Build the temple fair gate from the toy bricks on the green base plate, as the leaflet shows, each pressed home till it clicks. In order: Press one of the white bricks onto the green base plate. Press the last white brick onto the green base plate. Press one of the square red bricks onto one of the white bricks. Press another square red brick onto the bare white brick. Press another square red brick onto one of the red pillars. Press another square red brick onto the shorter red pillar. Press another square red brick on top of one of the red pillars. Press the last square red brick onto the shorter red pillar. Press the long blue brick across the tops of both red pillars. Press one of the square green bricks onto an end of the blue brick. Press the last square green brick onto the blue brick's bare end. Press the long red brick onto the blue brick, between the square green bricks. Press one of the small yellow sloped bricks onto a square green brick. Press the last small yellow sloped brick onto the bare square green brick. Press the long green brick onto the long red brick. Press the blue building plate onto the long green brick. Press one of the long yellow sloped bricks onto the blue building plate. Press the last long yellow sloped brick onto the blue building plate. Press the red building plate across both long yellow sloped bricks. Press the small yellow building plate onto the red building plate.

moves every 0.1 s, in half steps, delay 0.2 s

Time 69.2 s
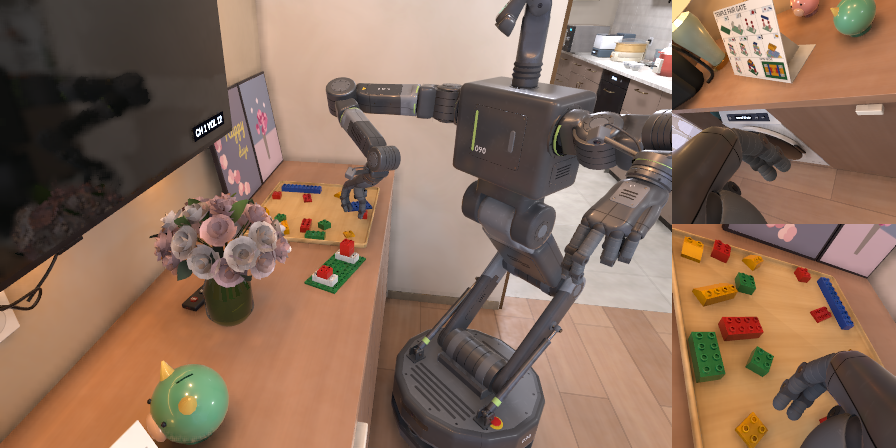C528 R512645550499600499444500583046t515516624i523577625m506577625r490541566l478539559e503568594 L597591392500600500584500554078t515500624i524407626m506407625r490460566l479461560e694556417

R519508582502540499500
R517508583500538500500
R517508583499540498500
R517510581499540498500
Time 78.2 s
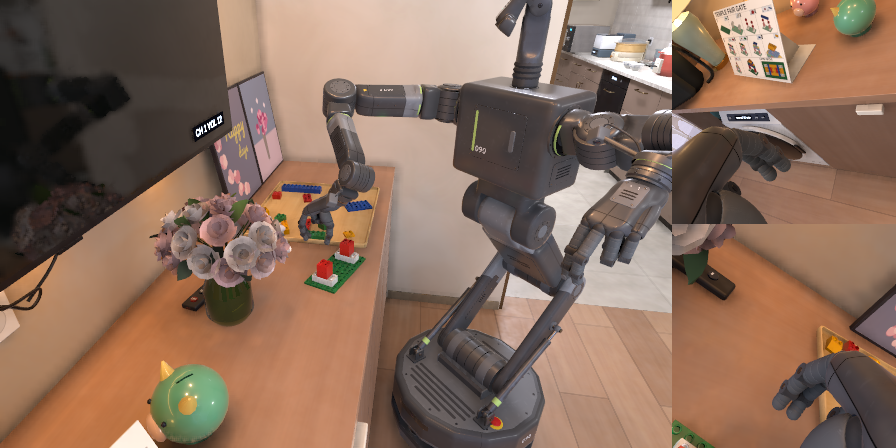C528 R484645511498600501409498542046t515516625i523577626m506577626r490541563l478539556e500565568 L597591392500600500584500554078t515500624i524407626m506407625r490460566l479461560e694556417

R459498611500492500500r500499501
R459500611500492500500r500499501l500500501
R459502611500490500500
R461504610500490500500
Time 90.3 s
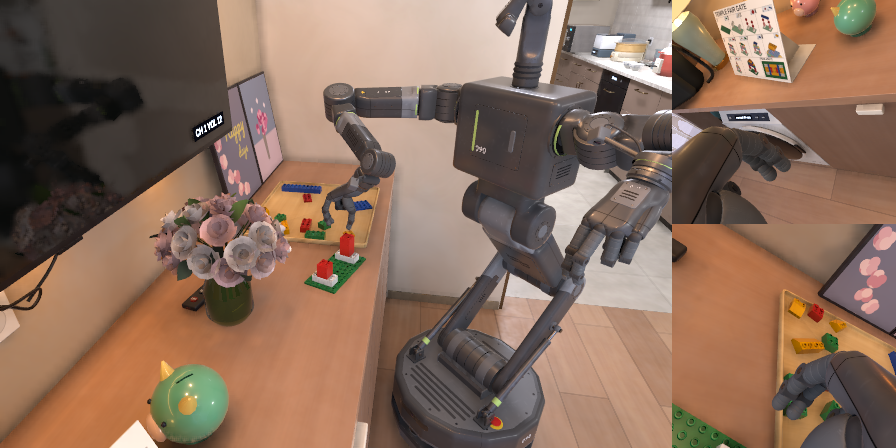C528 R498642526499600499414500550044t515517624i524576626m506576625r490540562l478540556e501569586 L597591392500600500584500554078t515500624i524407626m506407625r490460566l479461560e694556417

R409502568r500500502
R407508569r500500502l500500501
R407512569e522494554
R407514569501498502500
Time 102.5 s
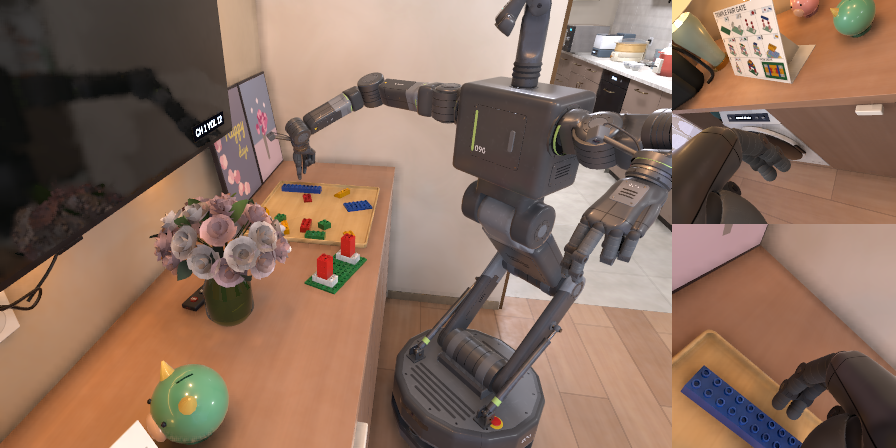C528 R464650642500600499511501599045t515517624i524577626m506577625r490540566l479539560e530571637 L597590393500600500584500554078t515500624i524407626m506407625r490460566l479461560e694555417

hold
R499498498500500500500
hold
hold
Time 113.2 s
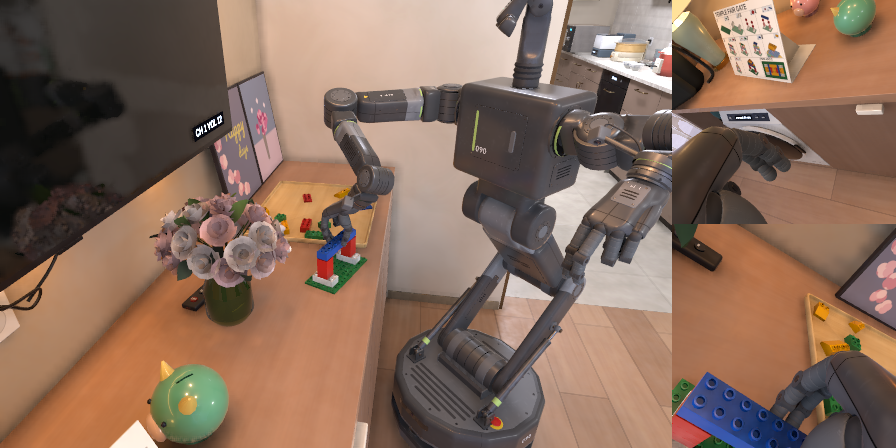C528 R498646506500600500416500554025t513525624i522565626m505566625r490543556l478542551e501570563 L597591392500600500584500554078t515500624i524407626m506407625r490460566l479461560e694555417

R499514504
R501522504500500500500
R501530504
Rt506535486m501484493
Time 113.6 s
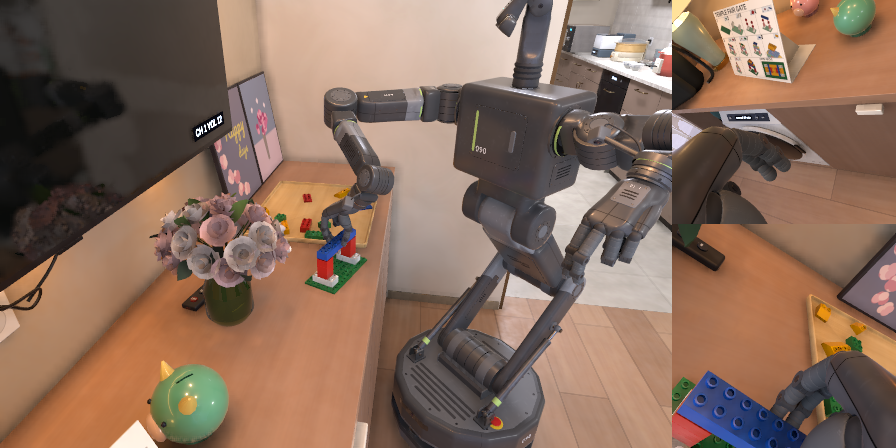C528 R498646506500600500415500553025t513525624i522565626m505565625r490543556l478542551e501570563 L597591392500600500584500554078t515500624i524407626m506407625r490460566l479461560e694555417

hold
hold
R499524503
hold
R499518503t502519495i499490497m499492497
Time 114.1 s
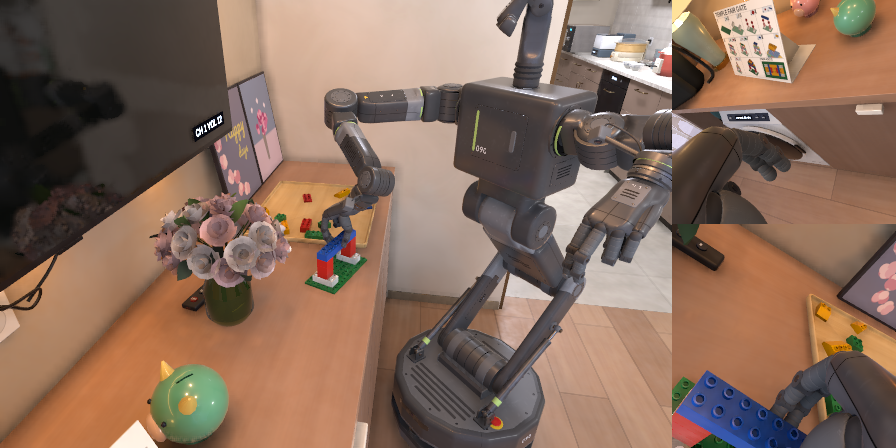C528 R498647507499600500415499553025t514525624i523565626m507565624r490543556l478542551e501571563 L597591392499600500584500554078t515500624i524407626m506407625r490460566l479461560e694555417

R499506503t500501500i500500501m500500501
R499502503t500499500i500501500m500501500
R500502500t500499500i500502500m500501500
R501500502t500499499i500502499m500502499
R501496502t500499500i500503500m500503500
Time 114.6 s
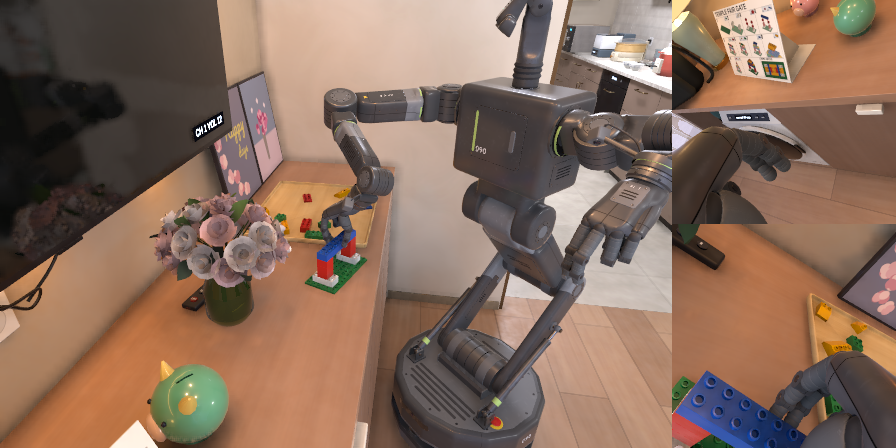C528 R498647507500600500415500553029t514522624i523566626m506566625r490543556l478542551e501571563 L597591392500600500584500554078t515500624i524407626m506407625r490460566l479461560e694556417

R499482504t501494500i500509500m500509500r500499504l500499501
R497462509i500509500m500509501l501497503
R494448532500504500500i501506500m500506501r500498507l501498505
R489444563500508500500l500499503
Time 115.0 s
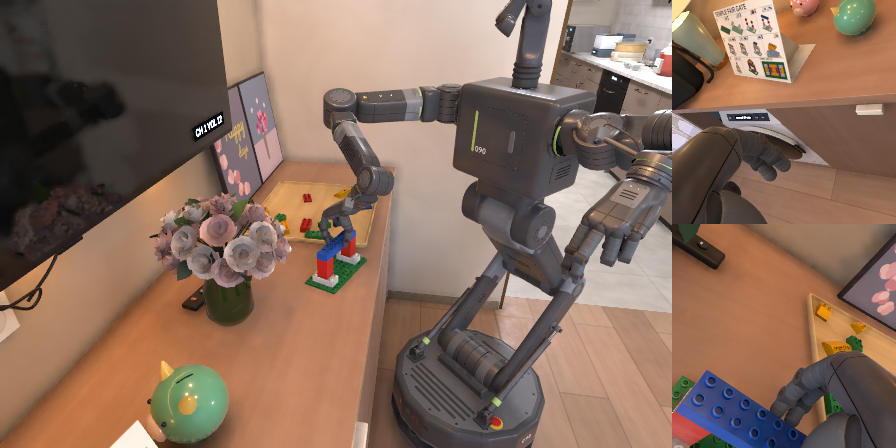C528 R498646507500600501415500553036t514520624i523571626m506571624r490543556l478541552e501570563 L597591392500600500584500554078t515500624i524407626m506407625r490460566l479461560e694555417

R486458589500512500500t501500500r500501503l500500502e500450582
R482476605500512500500r500500502l500500502e506456593
R482490609500512500500r500500502e512476599
R482498609500512500500l500500502
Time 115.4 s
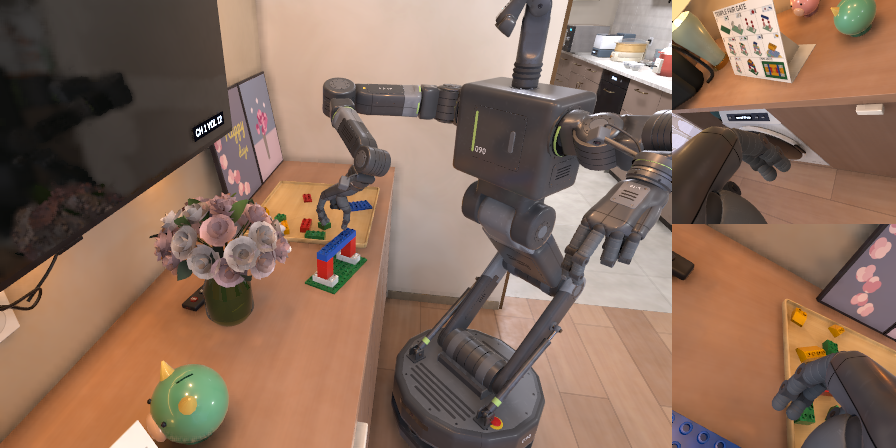C528 R496636517500600500418500557046t515516624i524576626m506577625r490541563l478539556e500563575 L597591392500600500584500554078t515500624i524407626m506407625r490460566l479461560e694555417

R480504610500512500500r500499501
R482516609500512500500r500499501l501500502
R482528605500512500500
R483540601502512499500
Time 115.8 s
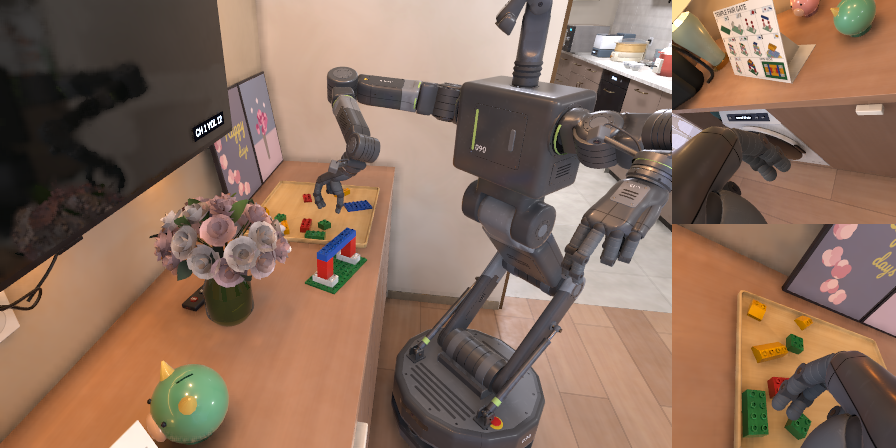C528 R493636539500600500423500563045t515516624i524576626m506577625r490541565l478539558e504560596 L597591392500600500584500554078t515500624i524407626m506407625r490460566l479461560e694555417

R484550596502512499500
R485560587500512500500
R489566567500510500500
R491562543501508502500
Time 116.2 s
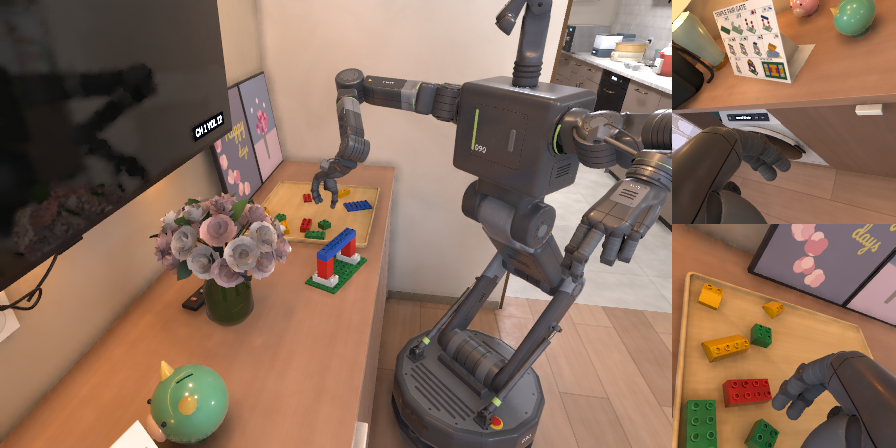C528 R490643560500600500428500570045t515516624i524576626m506577625r490540566l479539560e512565614 L597591392500600500584500554078t515500624i524407626m506407625r490460566l479461560e694555417

R494546521
hold
hold
hold
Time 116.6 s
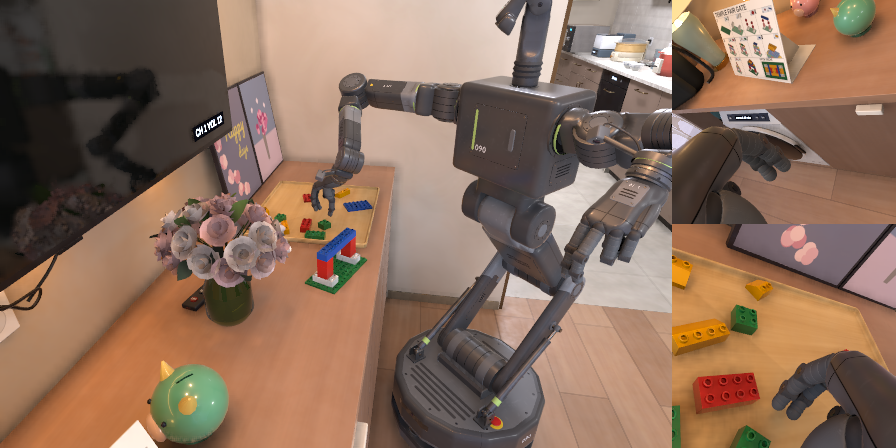C528 R488655570500600500432500573045t515516624i524576626m506577625r490540566l479539560e515569619 L597591392500600500584500554078t515500624i524407626m506407625r490460566l479461560e694555417

R500500500
R500502500
R500514500e500514500
R502528499e499524496
R502538499
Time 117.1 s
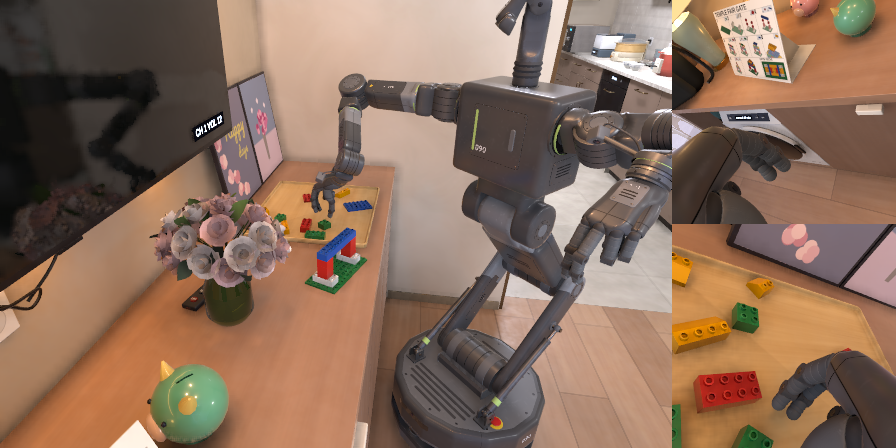C528 R488656571500600500432500573045t515516624i524576626m506577625r490540566l479539560e514569619 L597591392500600500584500554078t515500624i524407626m506407625r490460566l479461560e694555417

R500536500t500502501i500496500m500497500
R500532500t500505501i500494500m500495500
R499524498t500505500i500494500m500495500
R500514500t500505500i500494500m500495500
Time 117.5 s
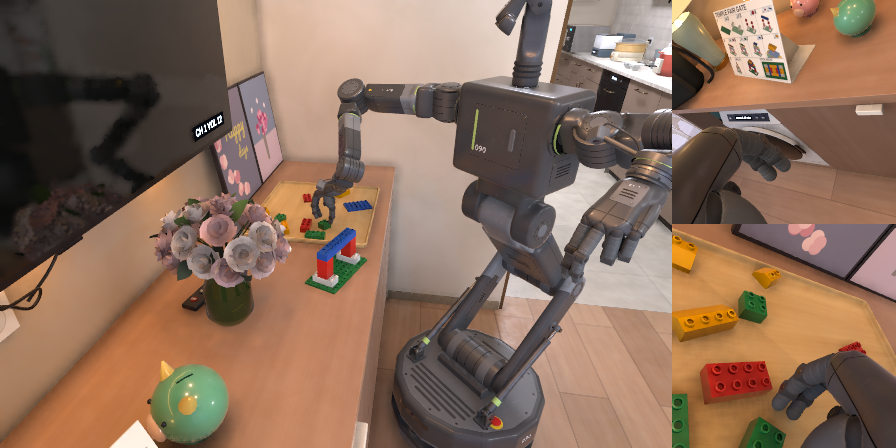C528 R488663571500600500432500574044t515517624i524576626m506576625r490540566l479539560e514573618 L597591392500600500584500554078t515500624i524407626m506407625r490460566l479461560e694555417

Rt500505500i500494500m500495500
Ri500493500m500495500
R500494500t499500500i500498500m500495500
R499470498i500499499m500495500
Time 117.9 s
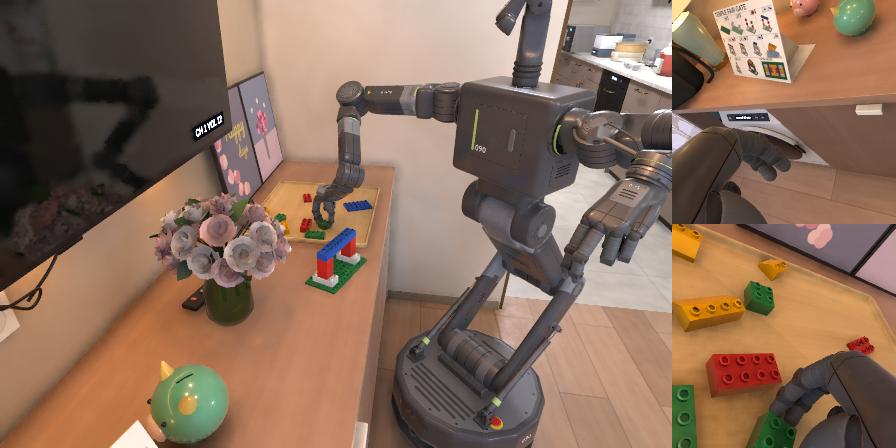C528 R488666570500600500432500573031t515523625i524568626m506569625r490540566l479539560e513575616 L597591392500600500584500554078t515500624i524407626m506407625r490460566l479461560e694555417

R500442494t500509498i499494498m500497499
R504414482500494500500t502524494i498488497m500493497r500501498l500500498
R511404465500488500500t504535488i498483495m499487494r500500497
R521406442500486500500t505537486i497480494m499484493l501500497
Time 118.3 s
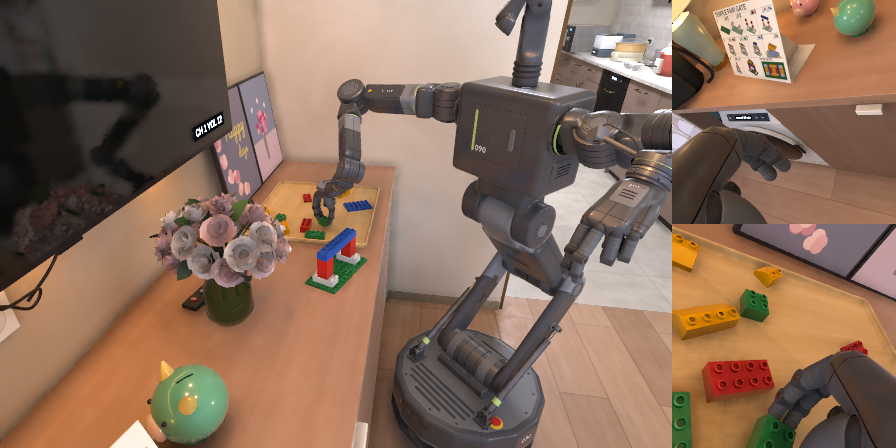C528 R488660570500600500432500573029t515522625i524565625m506566626r490540566l479539560e514573618 L597591392500600500584500554078t515500624i524407626m506407625r490460566l479461560e694555417

R528418425501486497500i497479492m499483492r500500497e472472454
R531432410501484497500r500500497l501500497e460470431
R534444400500484500500i497479492r500500497
R537462397500484500500m499484493r500500497l500500498
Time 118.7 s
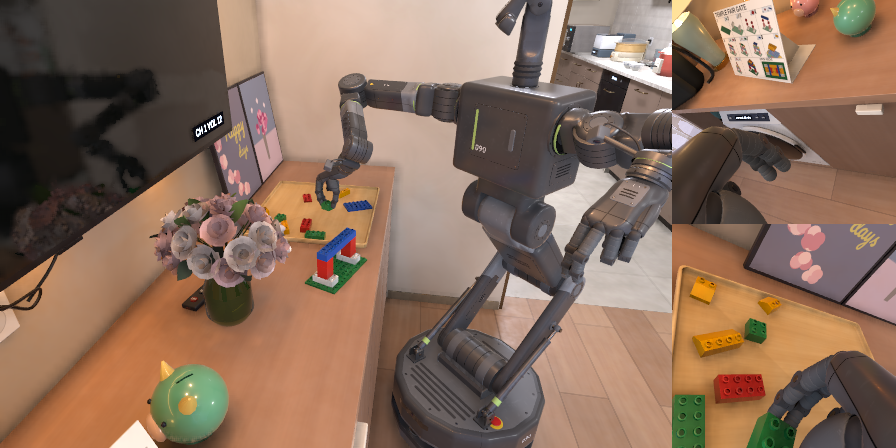C528 R493642560500600500426500567025t515525624i524565626m506566625r490540563l479539557e512568616 L597591392500600500584500554078t515500624i524407626m506407625r490460566l479461560e694555417

R540474392500484500500r500500497l500500498e460474387
R540494392499484498500e468474374
R537508397499486498500r499501498l500501498e478484377
R528526421500490500500
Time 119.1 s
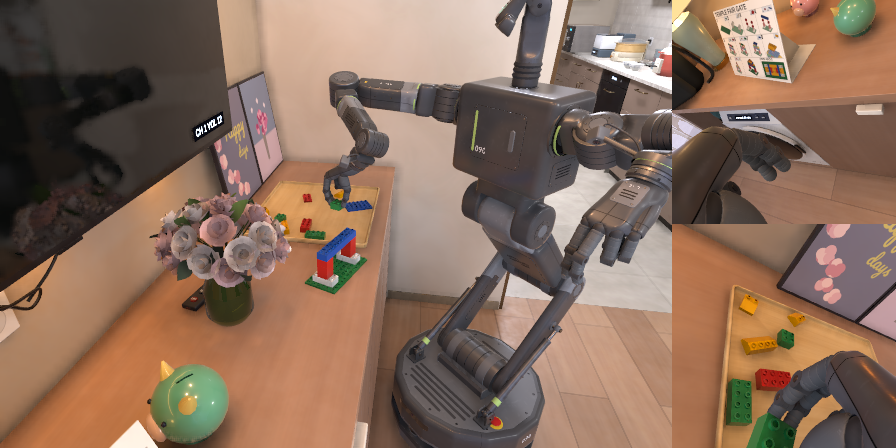C528 R500633539500600500419500558025t515524624i524564626m506565625r491540559l479539554e504563596 L597591392500600500584500554078t515500624i524407626m506407625r490460566l479461560e694555417

R518534447500492500500
R509524476r500501499l500501499
hold
R499500503
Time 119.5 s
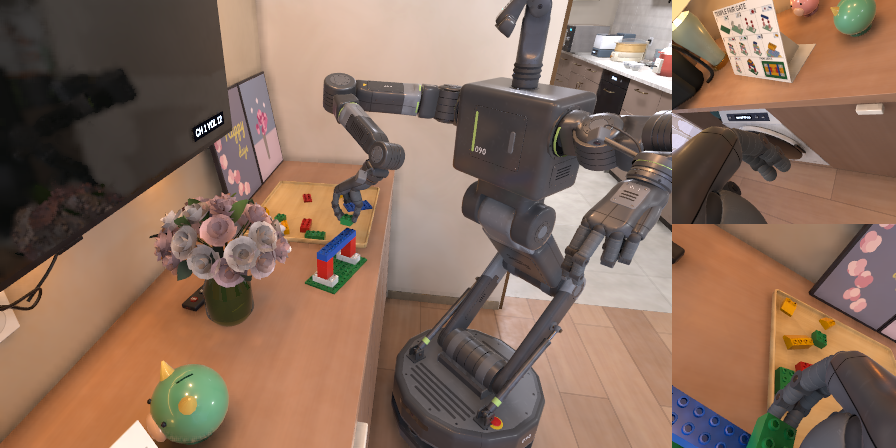C528 R506637522499600501414499552025t515525624i524564626m506565625r490541557l479540552e500563576 L597591392500600500584500554078t515500624i524407626m506407625r490460566l479461560e694556417

Rr500502499l500501500
hold
R498502501500502500500
R498508501498506501500
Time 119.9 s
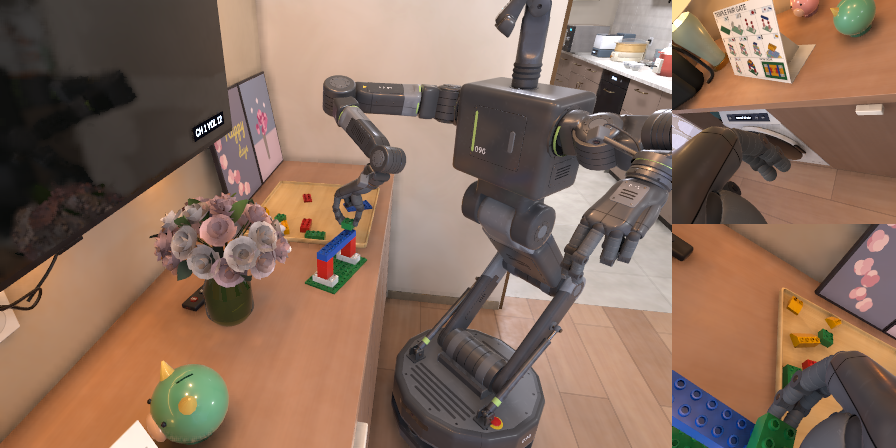C528 R507639521500600500414500551025t515525624i524564626m506565625r490542556l478541551e500563575 L597591392500600500584500554078t515500624i524407626m506407625r490460566l479461560e694556417

R499512503498508501500
R499510503
R501506502
R502502499
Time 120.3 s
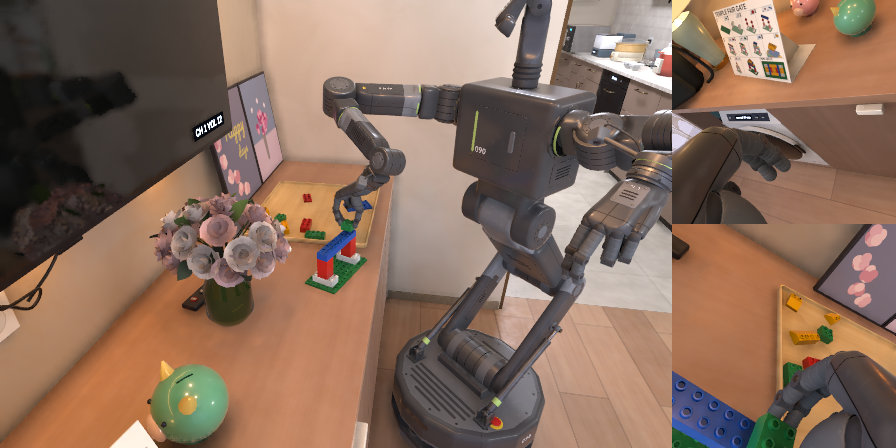C528 R507640520499600499416500554025t515525624i524564626m506565625r490543556l478542551e500565574 L597591392500600500584500554078t515500624i524407626m506407625r490460566l479461560e694556417

hold
R497500499
R494500502
R495500504
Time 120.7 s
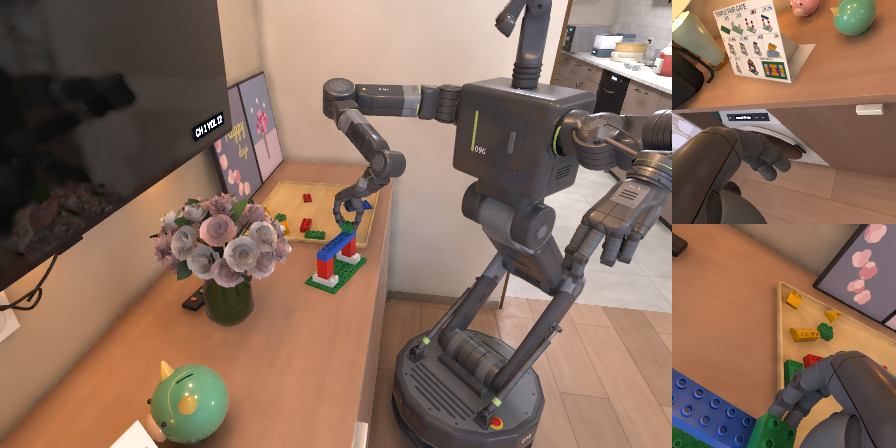C528 R507641520499600500416500554025t515525624i524564626m506565625r490543556l478542551e500565573 L597591392500600500584500554078t515500624i524407626m506407625r490460566l479461560e694556417

R496500508
R502502506
hold
R502504499
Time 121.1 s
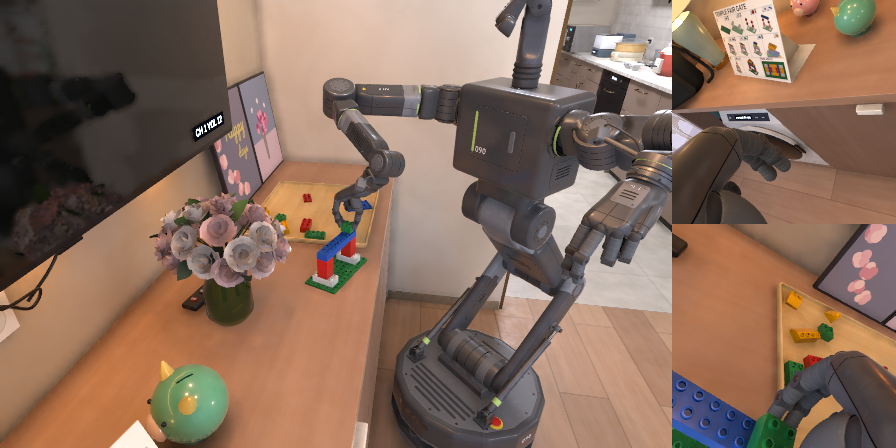C528 R506641521499600499416500554025t515524624i524564626m506565625r490543556l478542551e500565574 L597591392500600500584500554078t515500624i524407626m506407625r490460566l479461560e694556417

R500510500
R500520500t506536486
R500524500
R500524500501500497500t504536486i497480493
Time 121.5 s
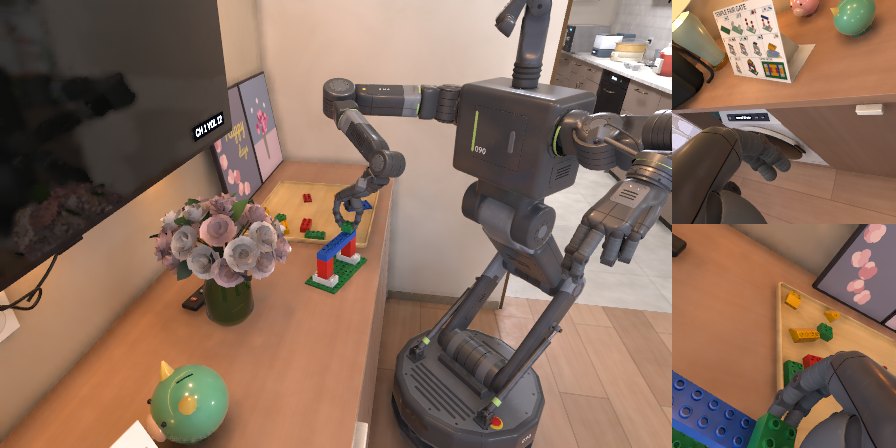C528 R507641521499600499416500554025t514525624i524564626m506565625r490543556l478542551e500565574 L597591392500600500584500554078t515500624i524407626m506407625r490460566l479461560e694556417

hold
hold
hold
R499510503
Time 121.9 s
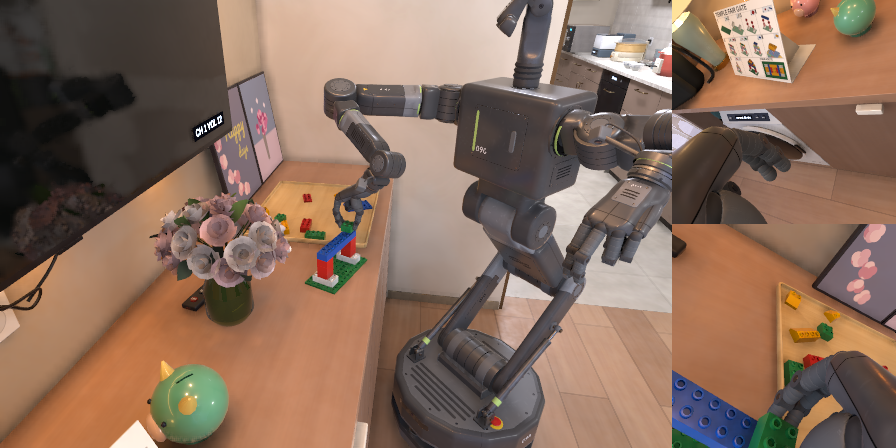C528 R506641521499600499416499555025t514525624i524564626m506565625r490543556l478542551e500566574 L597591392499600500584500554078t515500624i524407626m506407625r490460566l479461560e694556417

R498490501
R498484501
R498482501
R499488503
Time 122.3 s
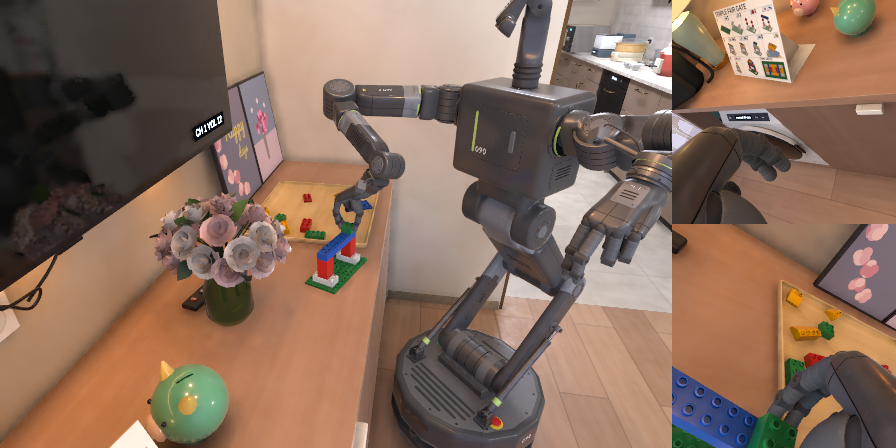C528 R507642521500600500416500555025t514525624i524564626m506566625r490543556l478542551e500566574 L597591392500600500584500554078t515500624i524407626m506407625r490460566l479461560e694556417

R501494502
hold
hold
hold
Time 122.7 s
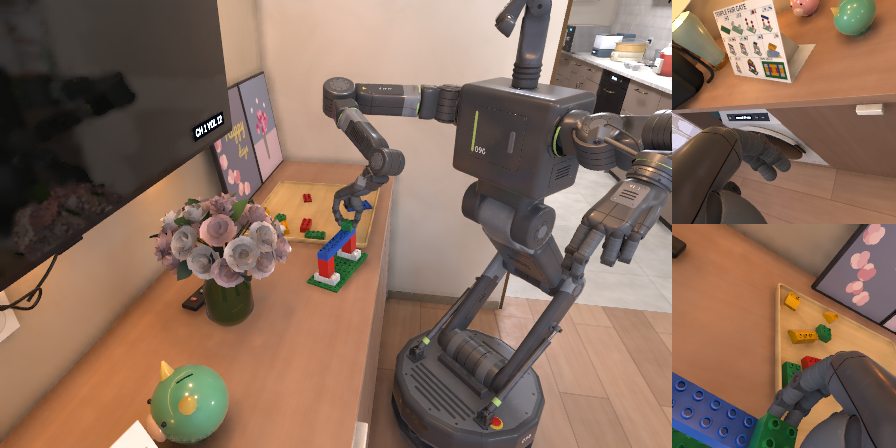C528 R506640521500600500416500554025t514525624i524564626m506566625r490543556l478542551e500565574 L597591392500600500584500554078t515500624i524407626m506407625r490460566l479461560e694556417

R498504501
R498508501
R499510503
R499508503
R499506503
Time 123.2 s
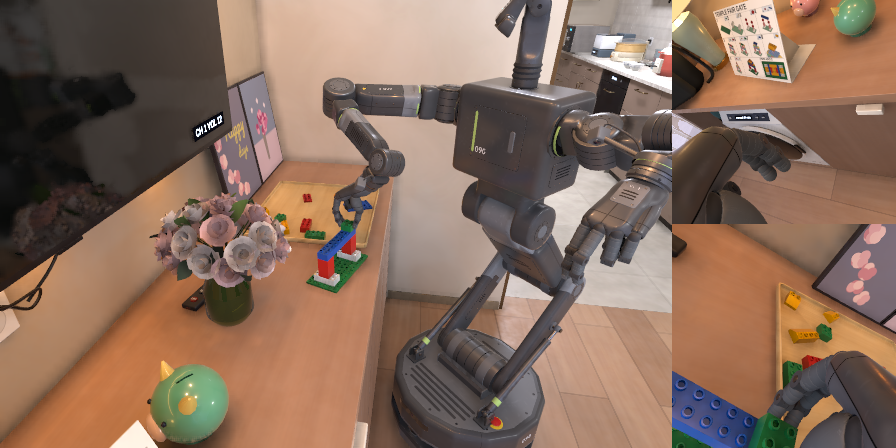C528 R506641520500600500416500554025t514525624i524564626m506566625r490543556l478542551e500565574 L597591392500600500584500554078t515500624i524407626m506407625r490460566l479461560e694556417

R498504501
hold
hold
hold
